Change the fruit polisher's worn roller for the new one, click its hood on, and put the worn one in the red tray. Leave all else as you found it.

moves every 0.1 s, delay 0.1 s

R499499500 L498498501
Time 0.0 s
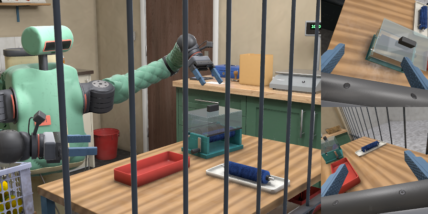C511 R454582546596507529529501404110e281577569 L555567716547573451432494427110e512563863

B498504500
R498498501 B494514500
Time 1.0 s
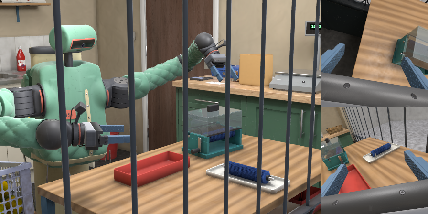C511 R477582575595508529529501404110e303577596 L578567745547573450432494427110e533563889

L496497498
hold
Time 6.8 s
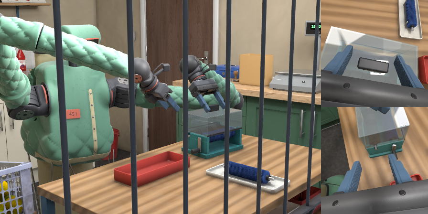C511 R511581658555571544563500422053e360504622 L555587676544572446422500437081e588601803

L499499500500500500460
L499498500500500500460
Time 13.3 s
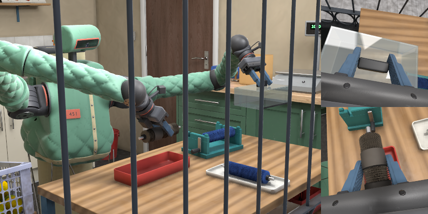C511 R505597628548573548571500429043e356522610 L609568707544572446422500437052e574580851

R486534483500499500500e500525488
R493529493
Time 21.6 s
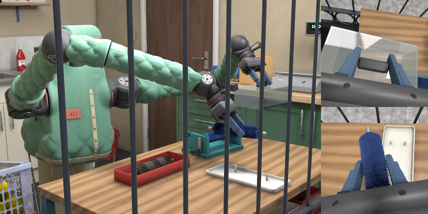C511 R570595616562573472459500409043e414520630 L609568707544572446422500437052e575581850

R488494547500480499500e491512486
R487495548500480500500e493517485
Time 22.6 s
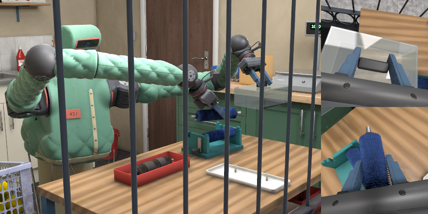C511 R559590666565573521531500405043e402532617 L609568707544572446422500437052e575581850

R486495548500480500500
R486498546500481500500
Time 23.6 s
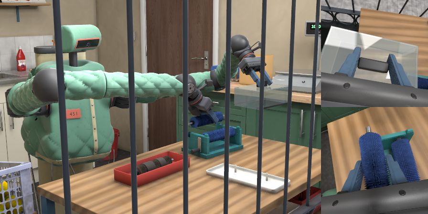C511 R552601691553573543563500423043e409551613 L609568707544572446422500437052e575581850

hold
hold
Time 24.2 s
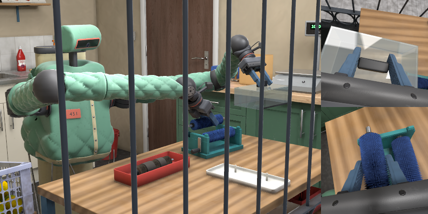C511 R552604691553573543563500422043e409552613 L609568707544572446422500437052e575581850

R499517500
R498514500
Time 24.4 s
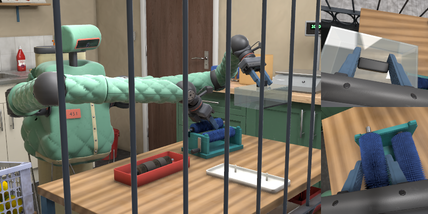C511 R552609691553573543563500422043e409553612 L609568707544572446422500437052e575581850

R498511501
R498509500499500500511
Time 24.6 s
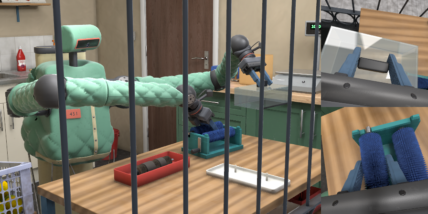C511 R552612691553573543563500422043e410555612 L609568707544572446422500437052e575581850

R499505500
hold
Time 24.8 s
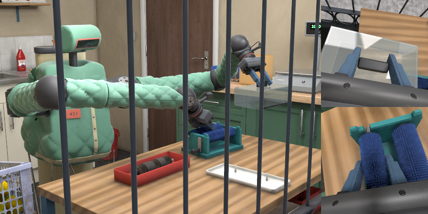C511 R552613691553573543563500422043e410556612 L609568707544572446422500437052e575581850

hold
hold
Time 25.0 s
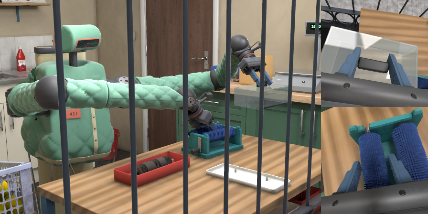C511 R552614691553573543563500422054e410556612 L609568707544572446422500437052e575581850

hold
hold
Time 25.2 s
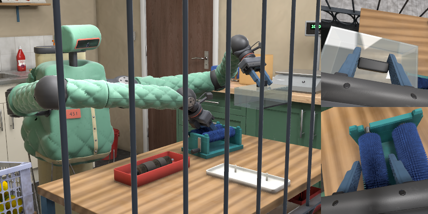C511 R552614691553573543563500422054e410556612 L609568707544572446422500437052e575581850

R498492500
R498483500
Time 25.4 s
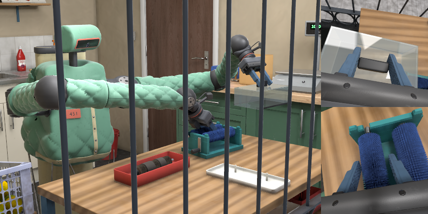C511 R552614691553573543563500422054e410556612 L609568707544572446422500437052e575581850

R499471501
R498461500500500500504e501488504 L497497500
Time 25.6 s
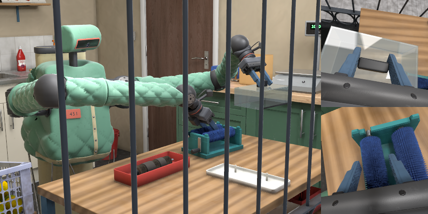C511 R552611691553573543563500422054e410555612 L609568707544572446422500437052e575581850

R492453495e493484501 L493497498
R483455487500500500513 L486498494
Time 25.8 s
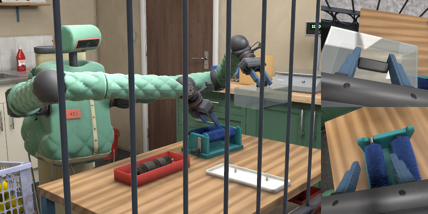C511 R552601691553573543563500422058e409551613 L609568707544572446422500437052e575581850

R472466478501500499500 L474498486
R464479471501500499512 L464498479
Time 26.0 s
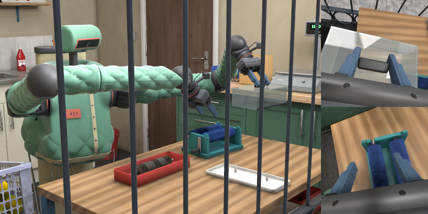C511 R547592687553573543563500422071e404547612 L605568705544572446422500437052e576581849

R459486467501500499500 L457498475
R459489468501500499512e459509483 L455499475e515515463
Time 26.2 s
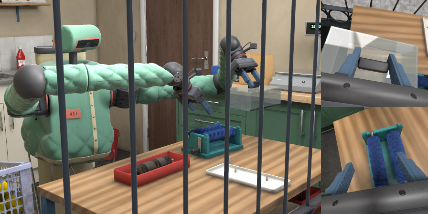C511 R539588680554572543563500422083e395547608 L597568700544572446422501437052e578585843

R459489468e459509485 L454499476
R459488469500500500511e460510487 L454498476499500500500
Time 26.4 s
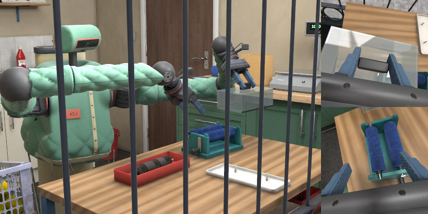C511 R532587675554572543562500422095e385548604 L590569696544572446422501437052e581588835

R461489470501500500500e461513488 L454499475
R464491472501499500504e465514490 L454500475
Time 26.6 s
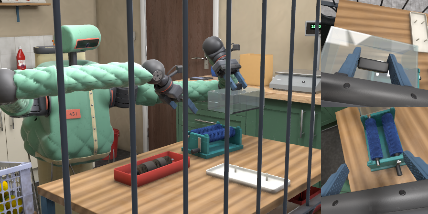C511 R522584666555572543562500422106e375549601 L577569690544572446422500437052e584591826

R474493479 L455501475
R483495487500500500500 L456505476
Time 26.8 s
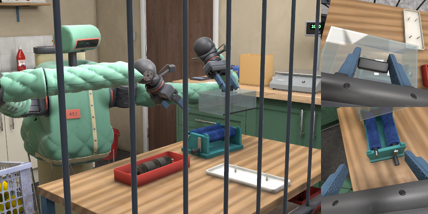C511 R514582660555571544563500422110e366551599 L568569684544572446422500437052e587593815

R492497496 L466516482
R497497500 L477526488
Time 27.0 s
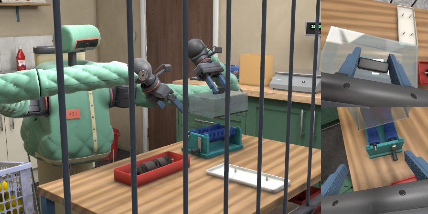C511 R512582658555571544563500422110e361552598 L561570680544572446422500437052e588596803

L487525495
L494516499
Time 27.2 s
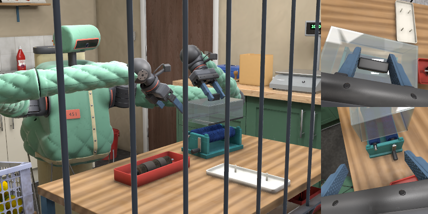C511 R512582658555571544563500422110e361552598 L555578677544572446423500437052e588598800

L497507500
R498499500 L498501500
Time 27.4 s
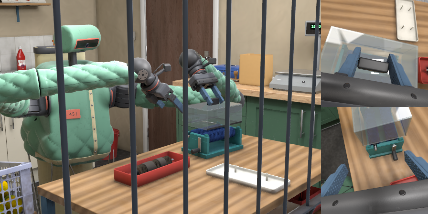C511 R512582658555571544563500422110e361552598 L555581677544572446422500437052e588600800

hold
hold
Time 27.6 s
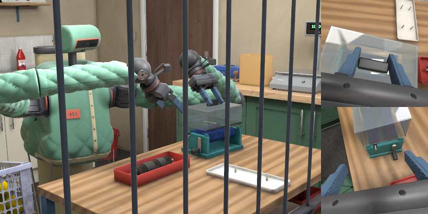C511 R512582658555571544563500422110e361552598 L554581676544572446422500437052e588600800

hold
hold
L499497501
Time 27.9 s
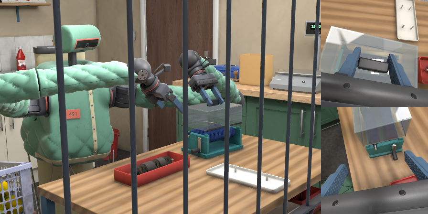C511 R512582658555571544563500422110e361552598 L555581677544572446422500437052e588600801

R499498501
hold
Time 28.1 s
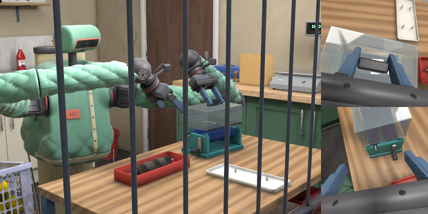C511 R512582658555571544563500422110e361552598 L555581677544572446422500437052e588600801

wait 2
L499503500
L499507500
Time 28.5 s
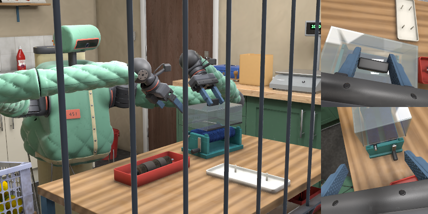C511 R512582658555571544563500422110e361552598 L555581677544572446422500437052e588600801

L498509500
L498508500
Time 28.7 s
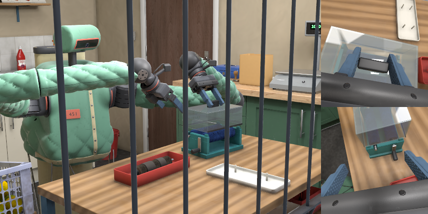C511 R512582658555571544563500422110e361552598 L555583677544572446422500437052e588601802

L499508500
L499508501
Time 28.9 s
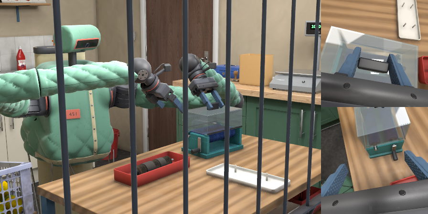C511 R512582658555571544563500422110e361552598 L555585676544572446422500437052e588601802

L499508501
L499510500
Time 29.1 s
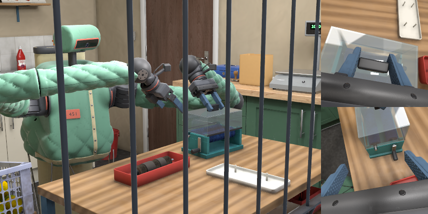C511 R512581658555571544563500422110e361552598 L555586676544571446422500437052e588601803

L499510501
hold
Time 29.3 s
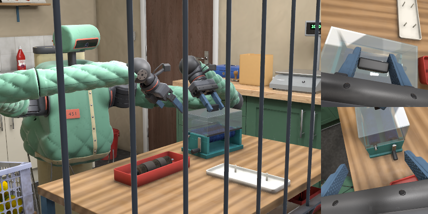C511 R512582658555571544563500422110e361552598 L555587676544571445422500437052e588602804

L499510501501500501500
hold
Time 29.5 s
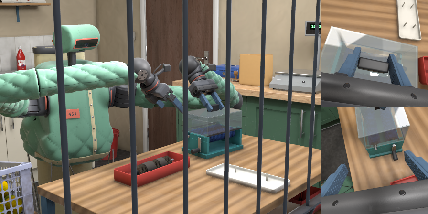C511 R512582658555571544563500422110e361552598 L555587676544571445422500437052e588602804

hold
L499507501
L499504501501500500500
L499501501500500500500
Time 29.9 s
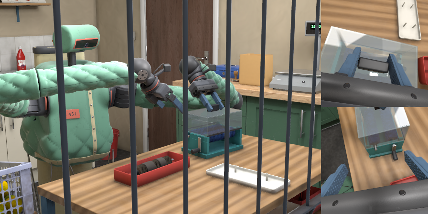C511 R512582658555571544563500422110e362552598 L555587676544571445422499437052e588602804

L498498501
L499497501
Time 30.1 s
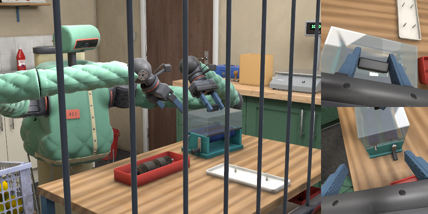C511 R512582658555571544563501422110e362552598 L555587676544571445422499437052e588602804

L499496501
hold
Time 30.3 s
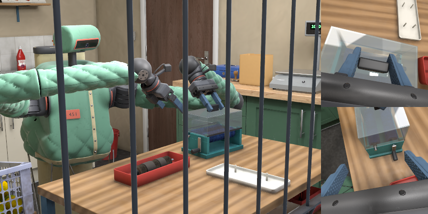C511 R512582658555571544563501422110e361552598 L555587676544571445422499437052e588602804

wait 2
L499497501
L499498501
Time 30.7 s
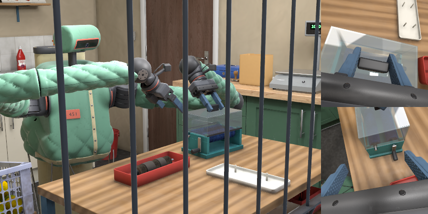C511 R512582658555571544563500422110e361552598 L555587676544571445422499437052e588602803

hold
L499499501
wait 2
L499499501500500500528
hold
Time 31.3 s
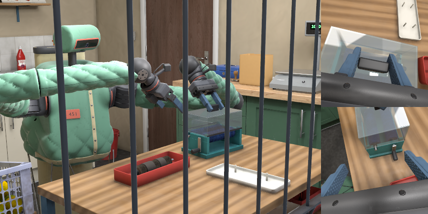C511 R512582658555571544563500422110e361552598 L555587676544571445422499437052e588602804

hold
hold
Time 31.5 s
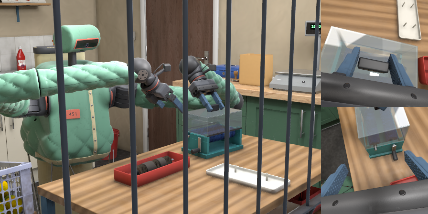C511 R512582658555571544563500422110e361552598 L555587676544571445422499437066e588602804

L498497500500500500504
L497491500
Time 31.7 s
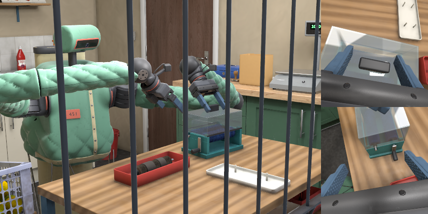C511 R512582659555571544563500422110e361552598 L555587677544571445422499437080e588602804

L498482501500500499511
L498468507e502490493
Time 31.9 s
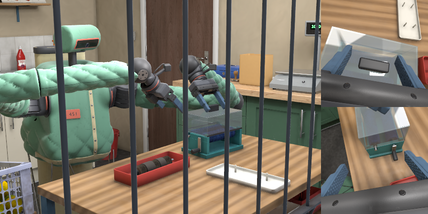C511 R512582658555571544563500422110e361552598 L555586677544571445422499437084e588602803

L497458515500500500511
L496454525
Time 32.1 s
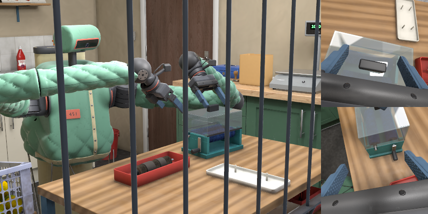C511 R512582658555571544563501422110e361552598 L555580677544571445422500437095e588599802

L495459530500500500504
L496471524
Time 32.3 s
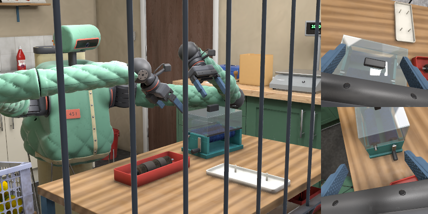C511 R512582658555571544563500422110e361552598 L554573681544571445422500437106e588595802

L497480516
L498491507
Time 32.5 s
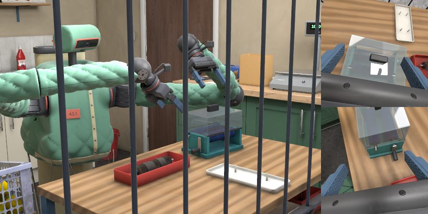C511 R512581659555571544563500422110e361552598 L553564688544571445422499437110e588592805

hold
hold
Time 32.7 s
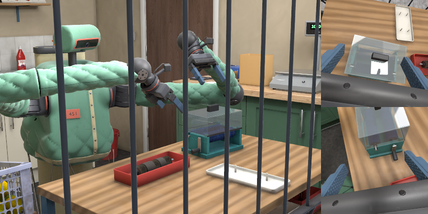C511 R512582658555571544563500422110e361552598 L553562690544571445422500437110e588592805

hold
hold
